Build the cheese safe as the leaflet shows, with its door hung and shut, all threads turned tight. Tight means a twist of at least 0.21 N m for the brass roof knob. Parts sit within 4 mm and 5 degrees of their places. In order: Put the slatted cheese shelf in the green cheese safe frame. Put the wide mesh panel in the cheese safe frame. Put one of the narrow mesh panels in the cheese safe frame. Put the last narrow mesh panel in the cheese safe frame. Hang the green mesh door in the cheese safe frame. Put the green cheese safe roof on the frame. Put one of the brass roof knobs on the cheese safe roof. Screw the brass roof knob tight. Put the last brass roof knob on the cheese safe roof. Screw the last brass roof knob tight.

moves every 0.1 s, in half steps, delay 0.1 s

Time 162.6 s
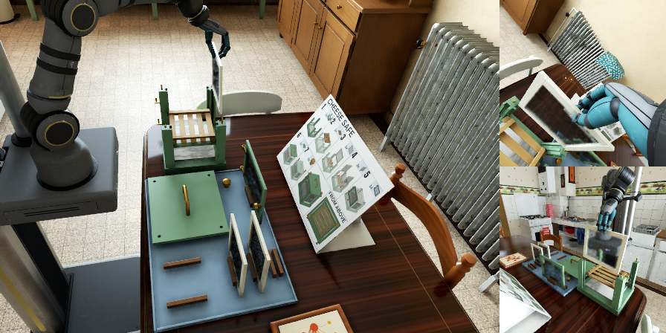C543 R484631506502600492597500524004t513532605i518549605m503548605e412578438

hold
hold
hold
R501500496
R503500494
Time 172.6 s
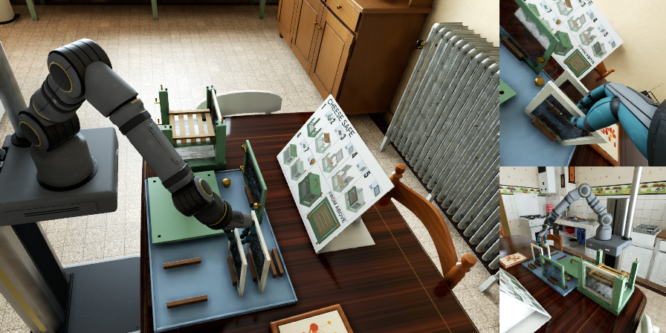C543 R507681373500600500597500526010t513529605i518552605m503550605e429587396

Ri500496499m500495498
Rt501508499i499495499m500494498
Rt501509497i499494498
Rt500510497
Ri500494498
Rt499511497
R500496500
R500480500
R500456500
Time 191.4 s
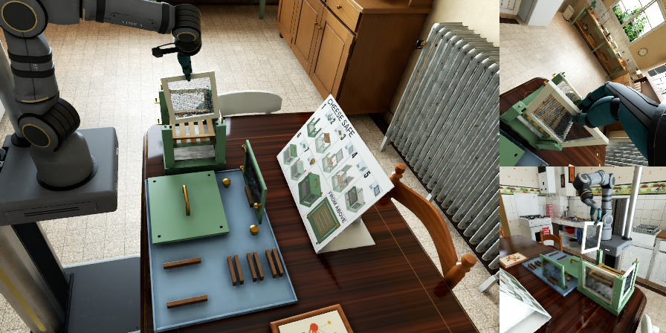C543 R466630471510599502477500597004t513532605i517549606m504548605e397572421

hold
hold
hold
hold
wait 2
R503500497
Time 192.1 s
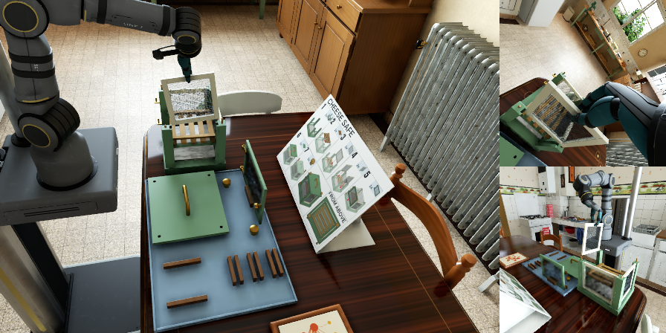C543 R466631471510599502477500597004t513532605i517549606m504548605e398572421

hold
hold
hold
R500504500499496501500
R500510500499492501500
R500516500
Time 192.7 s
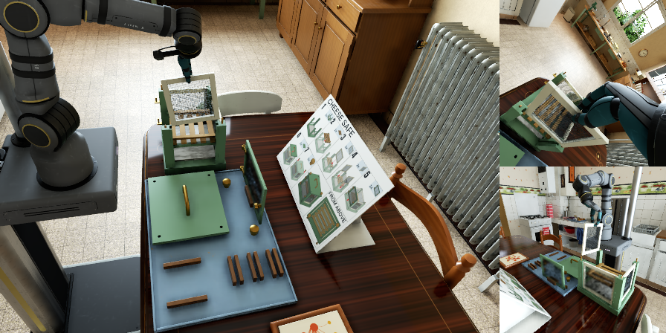C543 R466632471510600502476500597004t513532605i517549606m504548605e398572421

R500516500500498503500
R499516499
R499516499500500503500
R501516499499500504500
R507516501499500507500
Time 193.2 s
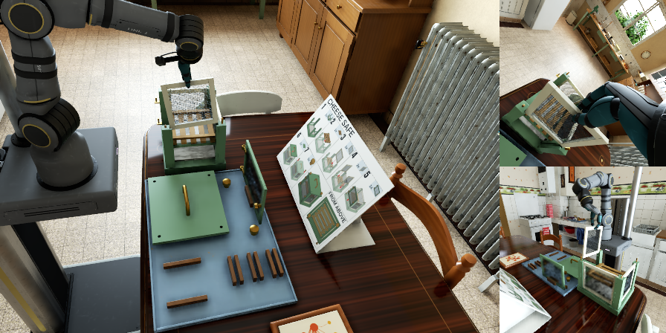C543 R466636471508600502474500596004t513532605i517549606m504548605e400572420

R510512501499500507500
R511510500
R507504498500500503500
R503502500
hold
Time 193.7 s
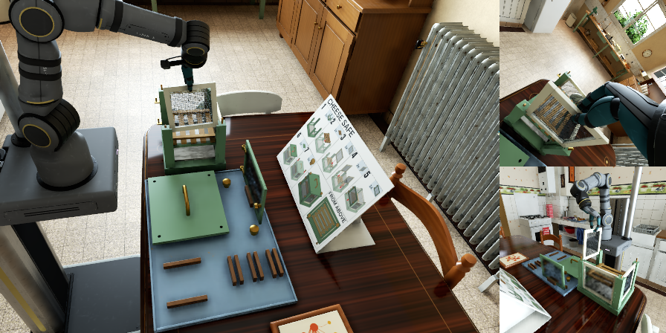C543 R467638471504600501474500596004t513532605i517549606m504548605e404573420

hold
hold
R508510500499500504500
R514526502497500509500
R517552502496500510500
R514572502497500509500
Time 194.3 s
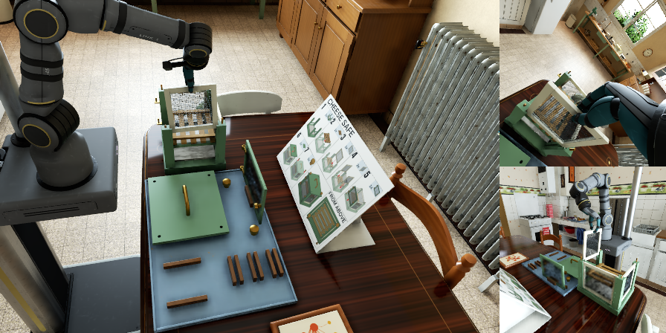C543 R468640472501600500474500596004t513532605i517549606m504548605e408573419

R508594500
R503604500
R500606500
R500598500
R501580499
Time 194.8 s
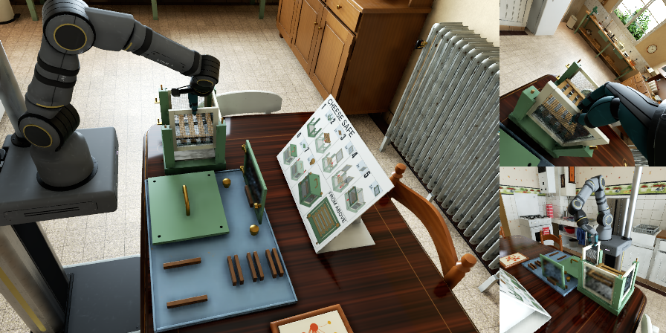C543 R470662472497600499474500596004t513532605i517549606m504548605e419578418

R500558497
R500534497
R499518499
R500508500
hold
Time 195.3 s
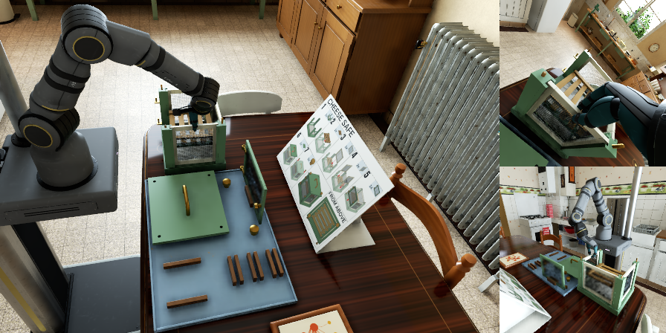C543 R470675472497600499474500596004t513532605i517549606m504548605e426581418

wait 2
Rt499501499i500497499m500498499
Rt499500500i500499500m500499500
Rt500499500i500501500m500501500
R501496499i500502500m500502500
R501482499t500499500i500503500m500503500
R503468497500502500500t500498500i500503500m500503500
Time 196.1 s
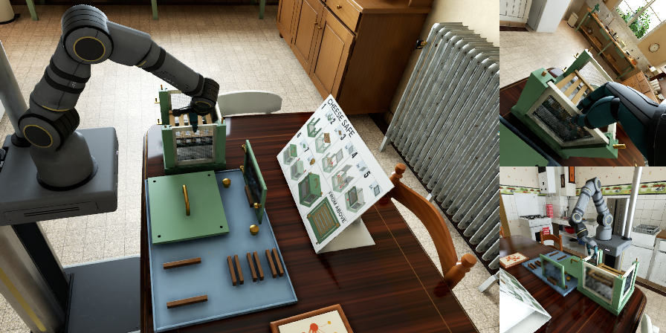C543 R470675472497600499474500596008t512530605i517550606m504550605e426581418

R517466488500514500500t500491499i500508499m500508500
R535474478500530500500i500505499
R553486464500548500500m500504500
R565494457501560499500m499500500
R569498453500566497500t501500500
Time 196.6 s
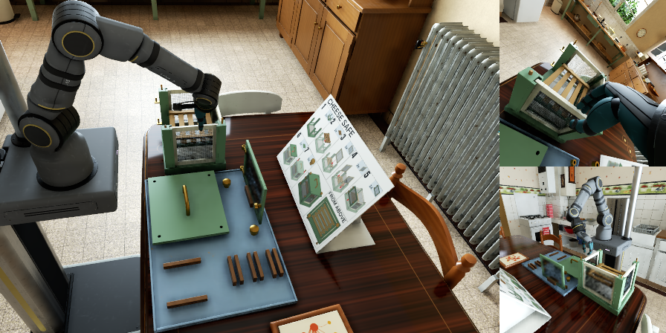C543 R477669468497600500495500600023t512522605i517557605m504557605e423579417

R572500453499568499500
R572500453499568499500
R573502451500568497500
R572502453500568497500
R572504453500568497500
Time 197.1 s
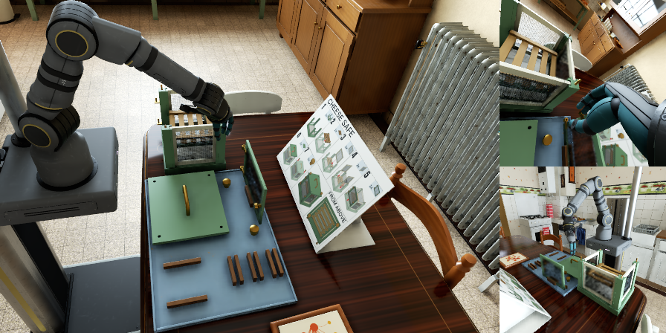C543 R494669457498600501548500588022t513522605i517557605m503557605e422579415

R571504454499568499500
R572506453499568499500
R572510455497568497500
R569512455498564496500
R558516464498554496500
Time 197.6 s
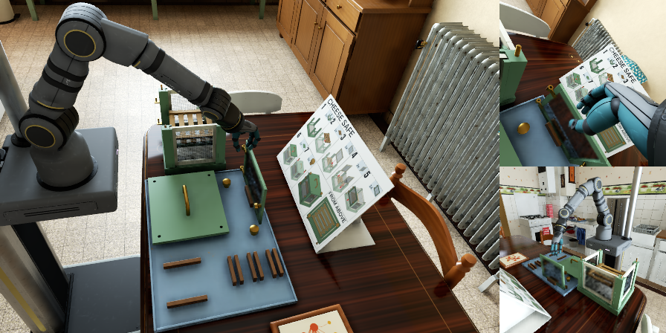C543 R510671446499600500587501549022t513522605i517557605m503557605e425580418

R546518472500542497500
R526518484499526499500
R514514491
R506508497499504499500
hold
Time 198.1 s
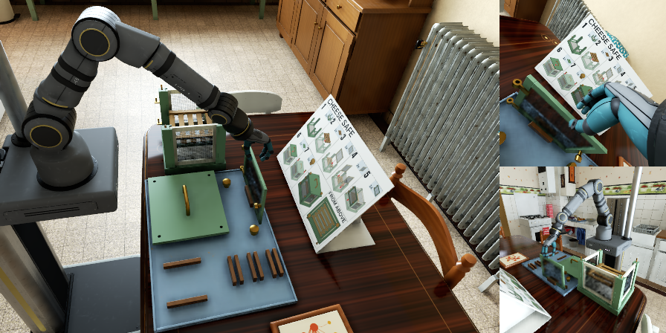C543 R518675441500600500597499526022t513522605i517557605m503557605e429583425

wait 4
R499498499
hold
hold
R500500500
hold
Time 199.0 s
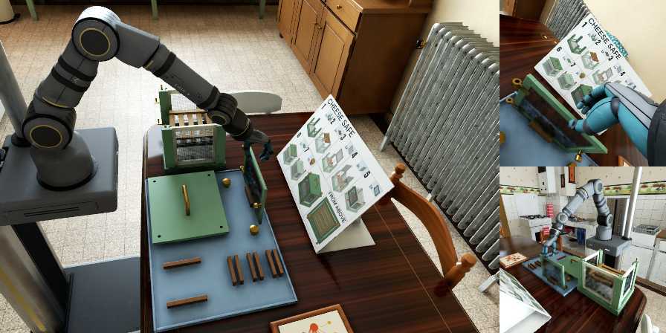C543 R518675441501600500597499526022t513522605i517557605m503557605e429583425

hold
R500512500500500503500
R500524500
R501532499
R501528499
R500522500
